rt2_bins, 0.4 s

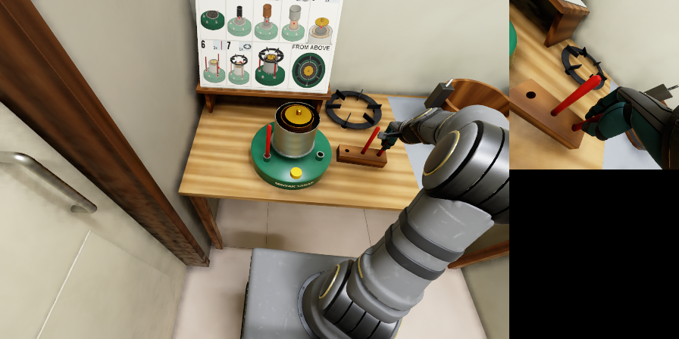R 514 -187 805, 0 0 -100, 98 -19 0, 4, tips 13 28 104, 17 45 105, 3 46 105. Base. Head 6 56. Camera 10 166 1365, 55 6 -83, 10 -99 0

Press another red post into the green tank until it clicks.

0 128 128 137 128 127 128 255 128 128 128 128 128 128 128 127 128 128 128 128 128 128
